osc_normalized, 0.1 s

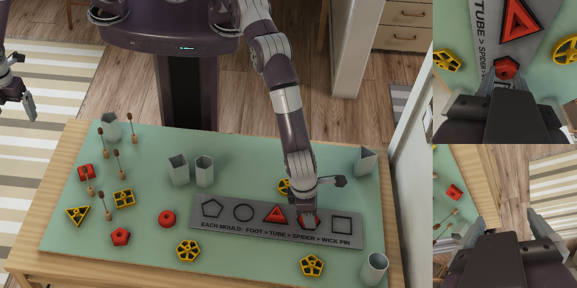R 431 -365 1036, 1 0 -100, -1 -100 0, 94. L 558 470 896, 0 25 -97, -100 1 0, 41. Base. Camera 1290 324 2018, -64 -9 -76, -14 99 0

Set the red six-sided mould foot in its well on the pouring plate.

[0.000, 0.000, 0.000, 0.000, 0.000, 0.000, -1.00, 0.000, 0.000, 0.000, 0.000, 0.000, 0.000, -0.34, 0.000, 0.000, 0.000]
